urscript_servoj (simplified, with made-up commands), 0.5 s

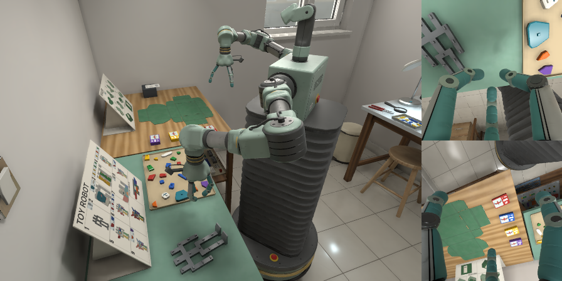R joints 103 29 -83 107 -118 124 128, 441 -101 309, 0 0 -100, 0 100 0, 142, tips 0 -82 147, 71 41 147, -71 41 147. L joints 78 120 -95 124 -119 88 -41, 159 559 129, 0 0 -100, 94 -33 0, 30, tips 0 23 147, 20 -11 147, -20 -11 147. Torso joints 390. Base. Camera -230 1049 748, 47 -70 -54, -83 -55 -1
right: servoj([1.7973, 0.5062, -1.4401, 1.8753, -2.0555, 2.1556, 2.2273])
right: rq_move(0)
right: set_thumb([0.000, -0.082, 0.147])
right: set_index([0.071, 0.041, 0.147])
right: set_middle([-0.071, 0.041, 0.147])
left: servoj([1.3568, 2.0867, -1.6498, 2.1601, -2.0790, 1.5377, -0.7088])
left: rq_move(202)
left: set_thumb([0.000, 0.023, 0.147])
left: set_index([0.020, -0.011, 0.147])
left: set_middle([-0.020, -0.011, 0.147])
set_torso([0.390])
set_base([0.000, 0.000, 0.0000])

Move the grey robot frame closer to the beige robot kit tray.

right: servoj([1.7914, 0.5067, -1.4413, 1.8784, -2.0589, 2.1516, 2.2311])
left: servoj([1.4324, 2.1577, -1.8177, 1.9005, -2.0204, 1.4198, -0.7392])
left: rq_move(200)
left: set_index([0.020, -0.012, 0.147])
set_torso([0.394])
set_base([0.000, 0.000, -0.0003])
